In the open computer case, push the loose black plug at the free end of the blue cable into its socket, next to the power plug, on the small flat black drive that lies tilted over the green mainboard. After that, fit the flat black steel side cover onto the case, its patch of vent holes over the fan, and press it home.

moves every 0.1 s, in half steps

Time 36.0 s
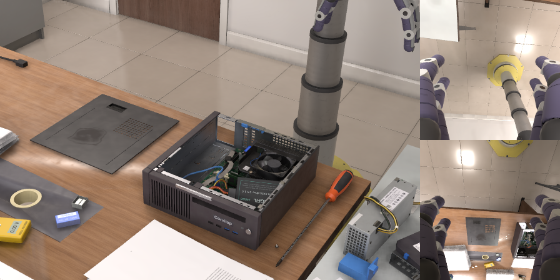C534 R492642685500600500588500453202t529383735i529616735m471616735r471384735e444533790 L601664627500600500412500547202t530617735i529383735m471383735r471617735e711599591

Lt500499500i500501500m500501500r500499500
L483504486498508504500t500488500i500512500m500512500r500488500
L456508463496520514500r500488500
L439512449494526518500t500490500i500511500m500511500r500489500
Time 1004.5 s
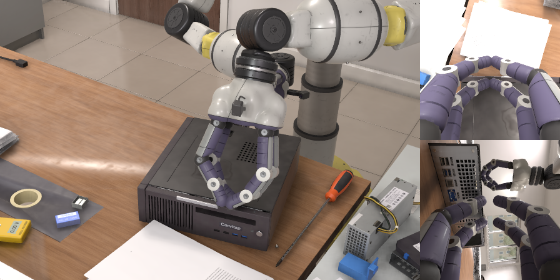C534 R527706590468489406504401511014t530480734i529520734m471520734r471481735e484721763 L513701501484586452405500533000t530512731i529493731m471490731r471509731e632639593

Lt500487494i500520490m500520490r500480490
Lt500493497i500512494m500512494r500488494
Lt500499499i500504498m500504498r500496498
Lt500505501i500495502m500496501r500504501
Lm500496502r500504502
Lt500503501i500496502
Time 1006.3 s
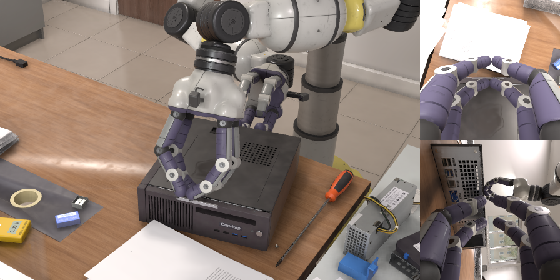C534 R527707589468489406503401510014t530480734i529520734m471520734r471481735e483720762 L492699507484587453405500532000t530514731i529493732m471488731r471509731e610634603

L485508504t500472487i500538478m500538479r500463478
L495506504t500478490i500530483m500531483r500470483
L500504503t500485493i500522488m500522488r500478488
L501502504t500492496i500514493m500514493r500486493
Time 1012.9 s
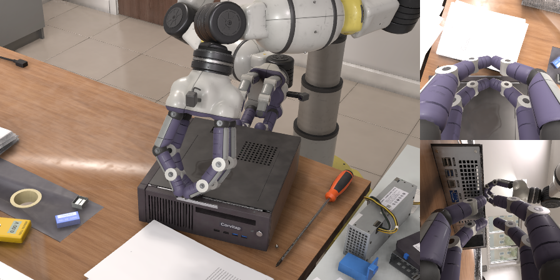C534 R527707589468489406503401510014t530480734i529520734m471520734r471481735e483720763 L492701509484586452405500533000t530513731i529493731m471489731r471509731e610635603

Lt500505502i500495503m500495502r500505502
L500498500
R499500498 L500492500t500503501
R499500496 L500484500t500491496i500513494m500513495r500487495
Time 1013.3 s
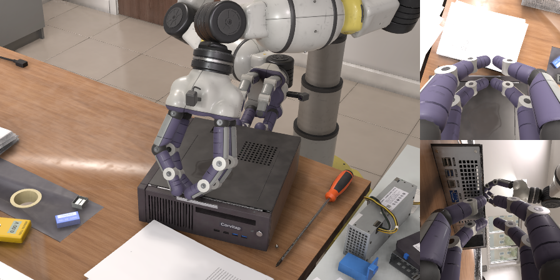C534 R527707589468489406503401510014t530480734i529520734m471520734r471481735e483720763 L492700509484586452405500533003t530517733i529488734m471485733r471513733e610635603

R498500494 L505472506t500478490i500530484m500530485r500470485
R499500496 L514464517503500500500t500473486i500537477m500538478r500463478
R499500496 L526462531506500498500t500480490i500529483m500530483r500470483
R499500496 L536462543507500496500t500487493i500521489m500521489r500479489
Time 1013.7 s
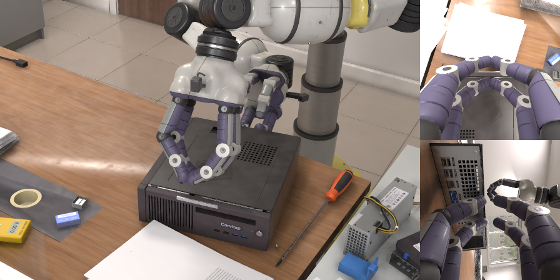C534 R527707588469489406503401510014t530480734i529520734m471520734r471481735e483720762 L495693513484587453405500532000t530512731i529493731m471490731r471509731e615633600

R497500497 L539464556509500498500t500493497i500513494m500513494r500487494
R499498498 L545472564510500497500t500498499i500504498m500505498r500495498e549506477
L545482567513500494500t500504501i500496501m500497501r500503501
R499498498 L544490565513500494500t500505501i500495502m500496502r500505502
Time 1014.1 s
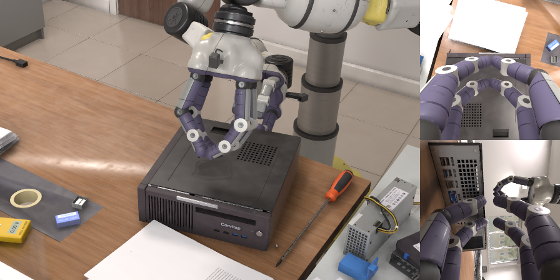C534 R526707587469489406503401510014t530480734i529520734m471520734r471481735e483720762 L504687527485589458406499533000t530514731i529491732m471488731r471510732e628634594

R499496498 L529494541
R499494498 L513500515t500491497i500512495m500512495r500488495
R499494498 Lt500478491i500529485m500530485r500470485
R499492498 Lt500473487i500537478m500537479r500462478
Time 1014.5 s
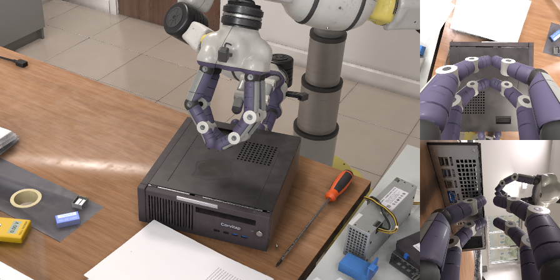C534 R526706587468490406503401510014t530480734i529520734m471520734r471479735e483720762 L508687532486591460406500533000t530513731i529493731m471489731r471509731e632635593

R499490498500500500500 Lt500480490i500529483m500529483r500470483
R500490497r500502499 Lt500487494i500521489m500521489r500479489
R500492497501500502500r500504498 L500500500t500493497i500513494m500513494r500487494
R500494497 Lt500499499i500505498m500505498r500495498
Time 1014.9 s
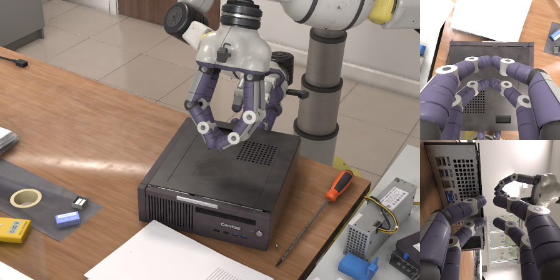C534 R526705587468491406503400509014t530480734i529520734m471520734r471477735e483720761 L508686532486591461405500533000t530512731i529493732m471489731r471509731e631634593

R499494498r500505498 Lt500505501i500496501m500497501r500503501
Rr500505498 Lt500505501i500495502m500496502r500505502
Lt500503501
Rr500506498 Lt500491497i500512495m500512495r500488495
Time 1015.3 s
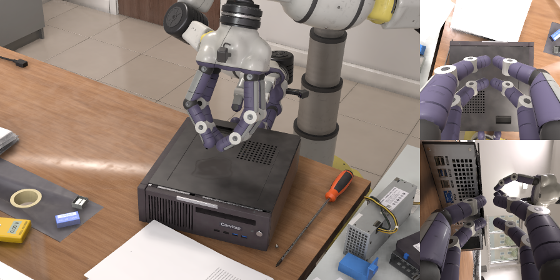C534 R526704587468491406503400509014t530480734i529520734m471520734r471478735e483719761 L508686532487591461405500533004t530517732i529488733m471486733r471513733e631634593

Lt500478491i500529485m500529485r500470485
Rr500507498 Lt500473487i500537478m500537479r500462478
Lt500481490i500528484m500529484r500471484
Rr500507499 Lt500488493i500520489m500521489r500480489
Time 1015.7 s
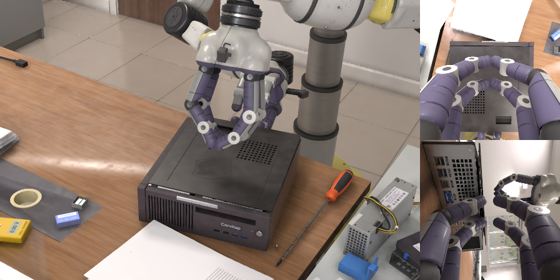C534 R526704587468490406503400509014t530480734i529520734m471520734r471480734e483719761 L508686532487591461405500533000t530512731i529493731m471490731r471509731e631634593

Lt500494497i500512494m500512494r500488494
Lt500499499i500504498m500504498r500496498
Lt500505502i500495503m500496502r500504502
Lm500496502r500504502
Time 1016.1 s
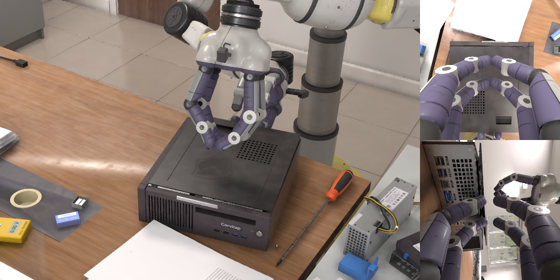C534 R526704587468490406503400509014t530480734i529520734m471520734r471481735e483719761 L508686532487591461405500533000t530516732i529490733m471487732r471512732e631634593

Rr500504498
Lt500490496i500514493m500514494r500486493
Lt500477490i500531483m500531484r500469484
Rr500504498 Lt500473487i500536478m500537479r500463479
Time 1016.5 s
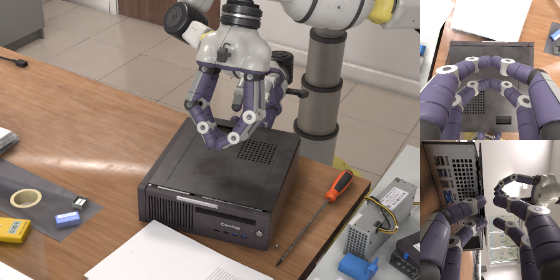C534 R526704587468490406503400509014t530480734i529520734m471520734r471481735e483719761 L508686532487591461405500533000t530512731i529493732m471490731r471509731e631634593

Lt500481490i500528484m500529484r500471484
Lt500488493i500520489m500520489r500480489
Rr500504498 Lt500494496i500512494m500512494r500488494
Lt500499499i500504498m500504498r500496498
Lt500504502i500495502m500496502r500504502
Rr500504498 Lt500504502i500494502m500496502r500504502
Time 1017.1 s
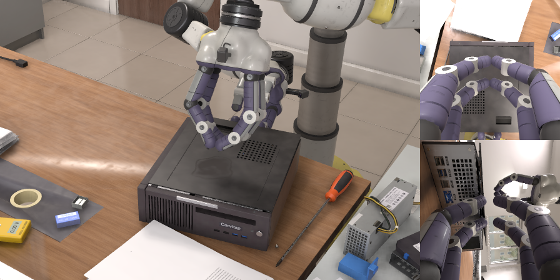C534 R526704587468490406503400509014t530480734i529520734m471520734r471480734e483719761 L508686532487591461405500533000t530515732i529490732m471487732r471511732e631634593

Li500496502
Lt500490496i500514494m500514494r500486494
Lt500477490i500531484m500531484r500469484
Rr500504499 Lt500474487i500537478m500537479r500463479
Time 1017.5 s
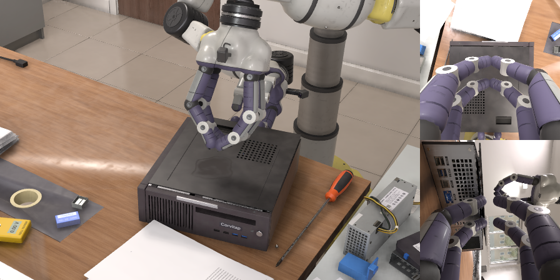C534 R526704587468490406503400509014t530480734i529520734m471520734r471480734e483719761 L508686532487591461405500533000t530512731i529493731m471489731r471509731e631634593

Lt500481490i500528484m500529484r500472484
Lt500488493i500520489m500521489r500480489
Lt500494497i500512494m500513494r500488494
Lt500499499i500504498m500504498r500496498
Lt500505501i500495502m500496501r500504501
Lt500505502m500496502r500504502
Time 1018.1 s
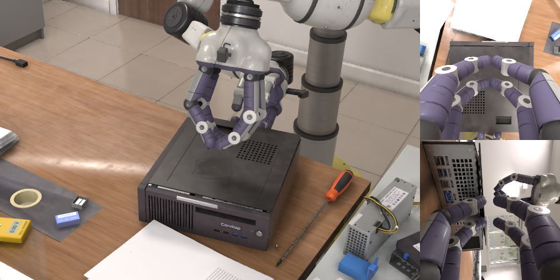C534 R526704587468490406503400509014t530480734i529520734m471520734r471480735e483719761 L508686532487591461405500533000t530516731i529490732m471487732r471511732e631634593

Li500496502
Lt500492498i500511496m500511496r500489496
Rr500505498 Lt500479491i500528486m500528486r500472486
Lt500471486i500538478m500538478r500462478
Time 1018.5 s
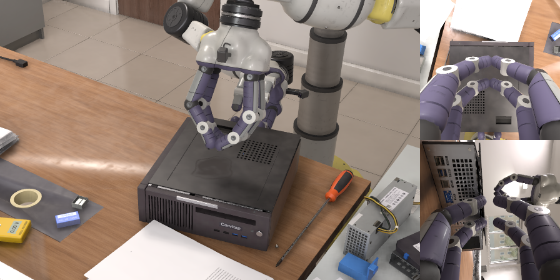C534 R526704587468490406503400509014t530480734i529520734m471520734r471480735e483719761 L508686532487591461405500533000t530513731i529493732m471490731r471509731e631634593

Lt500478489i500531482m500531482r500469482
Lt500484492i500523488m500523488r500477488
Rr500505499 Lt500491495i500515492m500515492r500485492
Lt500497498i500507497m500507497r500494497
Rr500506499 Lt500502500i500498500m500498500r500502500
Lt500504501i500494502m500496502r500505502
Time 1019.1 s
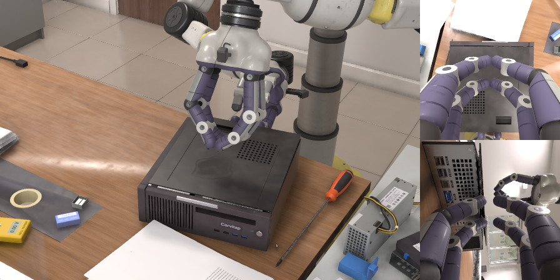C534 R526704587468490406503400509014t530480734i529520734m471520734r471481735e483719761 L508686532487591461405500533000t530515732i529491732m471488731r471511731e631634593

Li500495502m500496502
Rr500504498 Lt500494498i500508497m500509497r500491497
Lt500481492i500527487m500527487r500473487
Lt500472486i500539477m500538478r500462478
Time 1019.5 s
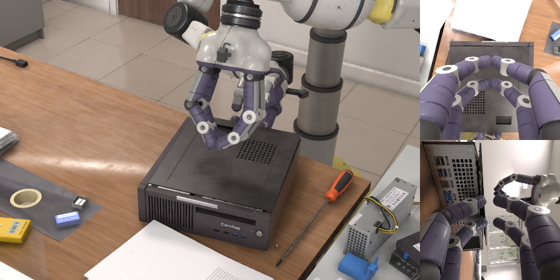C534 R526704587468490406503400509014t530480734i529520734m471520734r471481735e483719761 L508686532487591461405500533000t530512731i529493732m471490731r471509731e631634593

Lt500478489i500531482m500531482r500469482
Lt500485493i500523488m500523488r500477488
Rr500503498 Lt500491496i500515493m500515493r500485493
Lt500497498i500507497m500506497r500493497
Lt500503501i500499501m500498501r500502501
Rr500504499 Lt500505501i500495502m500496502r500505502
hold
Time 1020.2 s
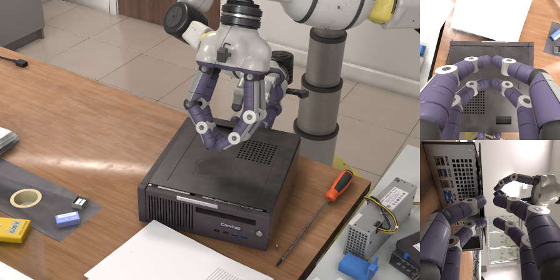C534 R526704587468490406503400509014t530480734i529520734m471520734r471480734e483719761 L508686532487591461405500533001t530517732i529490733m471486732r471512732e631634593

Lt500494497i500508496m500509496r500491496
Rr500505499 Lt500480492i500526486m500526487r500473487
Lt500472487i500538477m500538478r500462478
Lt500478490i500531483m500531483r500469483
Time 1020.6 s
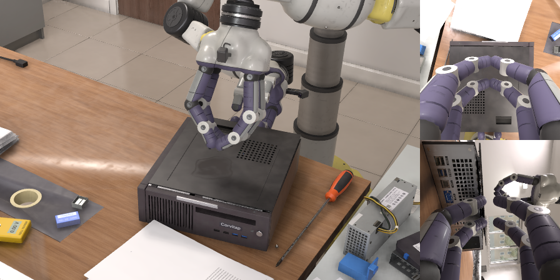C534 R526704587468490406503400509014t530480734i529520734m471520734r471480735e483719761 L508686532487591461405500533000t530512731i529493731m471490731r471509731e631634593

Lt500485493i500524488m500523488r500477488
Lt500491496i500516493m500515493r500485493
Lt500497498i500507497m500507497r500494497
Lt500503501i500499501m500498501r500502501
Lt500505502i500495502m500495502r500505502
Rr500505498 Lt500504501
Lt500494497i500508496m500509496r500491496
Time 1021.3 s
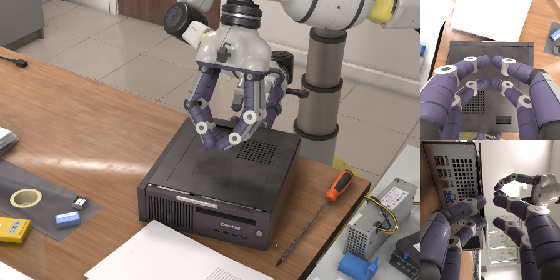C534 R526704587468490406503400509014t530480734i529520734m471520734r471480735e483719761 L508686532487591461405500533003t530517733i529489733m471485733r471513733e631634593

Lt500481491i500527486m500527487r500473487
Lt500472486i500539477m500538478r500462478
Rr500504498 Lt500477489i500533481m500533482r500467481
Lt500484492i500525487m500524487r500476487
Lt500490495i500517492m500516492r500484492
Lt500496498i500509496m500508496r500492496
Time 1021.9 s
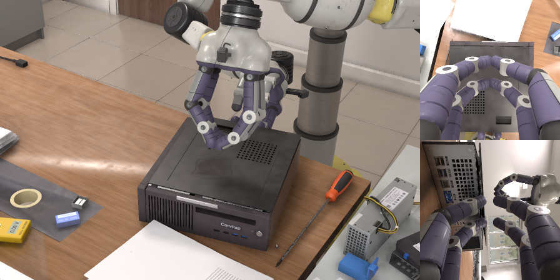C534 R526704587468490406503400509014t530480734i529520734m471520734r471480734e483719761 L508686532487591461405500533000t530512731i529493732m471489731r471509731e631634593

Lt500502500i500501500m500499500r500501500
Lt500505502i500495502m500495502r500505502
Li500495502m500496502
Lt500499499i500501499m500503499r500498499
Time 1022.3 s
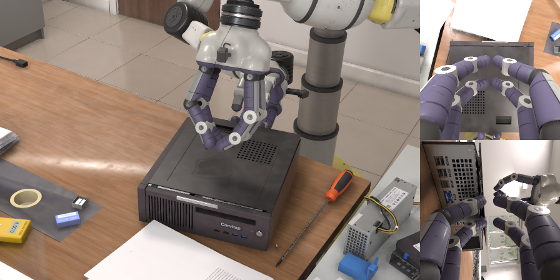C534 R526704587468490406503400509014t530480734i529520734m471520734r471480734e483719761 L508686532487591461405500533002t530517733i529489733m471485732r471513733e631634593

Lt500485493i500520490m500521490r500479490
Lt500474487i500536479m500536480r500464480
Lr500466481
Lt500484492i500524487m500525487r500475487
Lt500490495i500517492m500517492r500483492
Lt500496498i500508496m500509496r500491496
Lt500502500i500500501m500501500r500499500
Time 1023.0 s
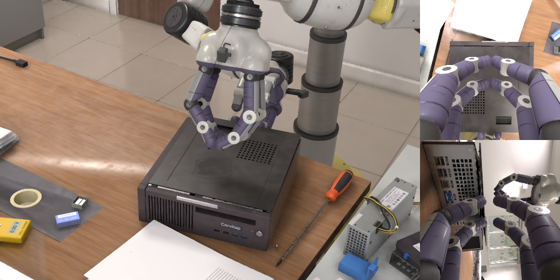C534 R526704587468490406503400509014t530480734i529520734m471520734r471480734e483719761 L508686532487591461405500533000t530513731i529493731m471489731r471509731e631634593

Lt500505502i500494503m500495502r500505502
Lm500496502
Lt500497500i500503499m500502499r500498499
Rr500504499 Lt500484494i500522489m500521490r500479490
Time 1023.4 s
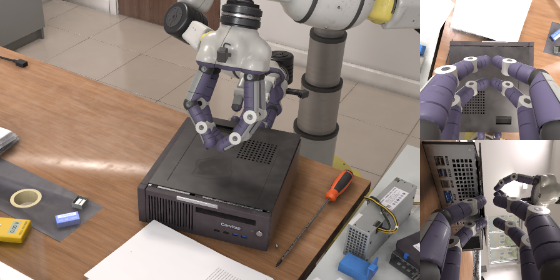C534 R526704587468490406503400509014t530480734i529520734m471520734r471480734e483719761 L508686532487591461405500533000t530514732i529491733m471487732r471511732e631634593

Lt500473488i500537479m500536481r500464480
Lt500476488i500534480m500534481
Lt500483492i500526486m500525487r500475487
Lt500490495i500518491m500517492r500483492
Lt500496497i500510495m500509496r500491496
Lt500501500i500501500m500501500r500499500
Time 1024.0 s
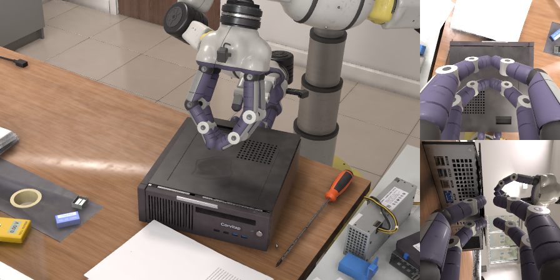C534 R526704587468490406503400509014t530480734i529520734m471520734r471480735e483719761 L508686532487591461405500533000t530513731i529492732m471489731r471509731e631634593

Lt500505501i500495502m500495502r500505502
hold
Rr500505498 Lt500499499i500501499m500502499r500498499
Lt500485493i500520489m500521490r500479490
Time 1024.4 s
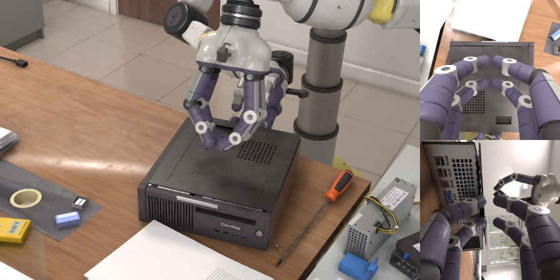C534 R526704587468490406503400509014t530480734i529520734m471520734r471480735e483719761 L508686532487591461405500533002t530517732i529489733m471486732r471513732e631634593

Lt500474488i500536480m500536481r500464481
Lt500476488i500534480m500535480r500465480
Lt500483492i500526486m500527486r500473486
Lt500489495i500518491m500519491r500482491
Lt500495497i500510495m500510495r500490495
Lt500501500i500502499m500502499r500498499
